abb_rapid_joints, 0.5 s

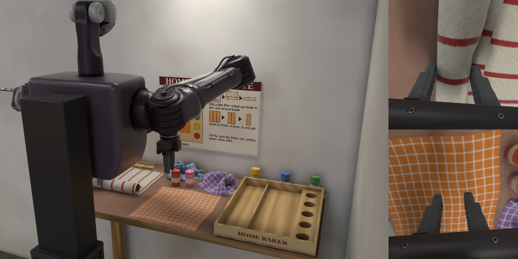R joints 109 29 -114 122 -70 7 92, 370 -86 131, 0 0 -100, 100 -1 0, 28. L joints 74 56 -94 116 -79 -13 58, 371 218 34, -5 0 -100, 100 -1 -5, 44. Torso joints 781. Base. Camera -828 -661 672, 89 35 -28, 37 -93 0
T_ROB_R: MoveAbsJ [109.2,28.6,-113.6,122.0,-69.6,6.6,91.6], vmax, fine, tool0;
T_ROB_R: g_MoveTo 28.0;
T_ROB_L: MoveAbsJ [74.2,55.7,-94.4,115.7,-79.5,-13.4,58.5], vmax, fine, tool0;
T_ROB_L: g_MoveTo 43.8;
Set_torso [780.6];
Set_base [0.0,0.0,0.0];

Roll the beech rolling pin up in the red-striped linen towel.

T_ROB_R: MoveAbsJ [109.3,28.7,-113.4,122.1,-69.7,6.8,91.6], vmax, fine, tool0;
T_ROB_L: MoveAbsJ [83.5,42.6,-105.9,95.0,-83.8,10.9,50.9], vmax, fine, tool0;
T_ROB_L: g_MoveTo 38.9;
Set_torso [779.0];
